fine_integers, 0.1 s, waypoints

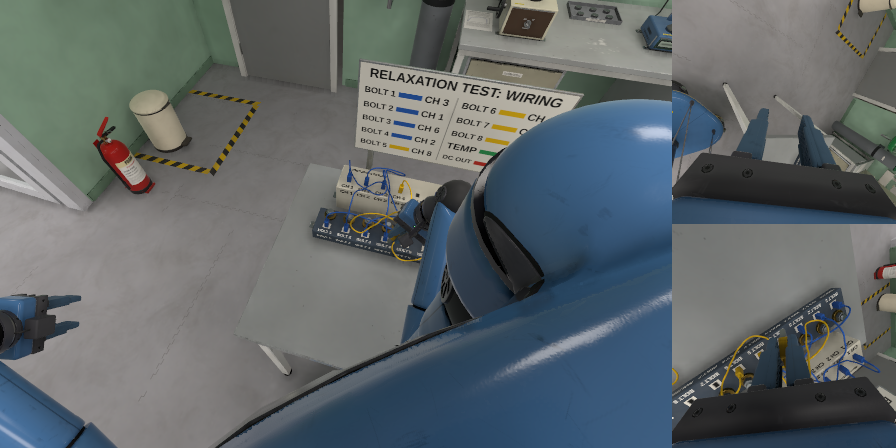R 341 -412 1048, 36 17 -92, 85 35 40, 12. L 556 265 1124, 40 -32 -86, 67 -54 51, 40. Base. Head -36 57. Camera 87 -41 1751, 44 -32 -84, -58 -81 0
34087,-41157,104840,16056,23977,5174,1187,55562,26504,112393,23838,11400,3179,3988,0,0,0,-6235,9947

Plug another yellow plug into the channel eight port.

32481,-49884,107243,14350,23322,2408,0,55614,26521,112372,23844,11405,3179,3988,14,-33,-7,-6215,9951
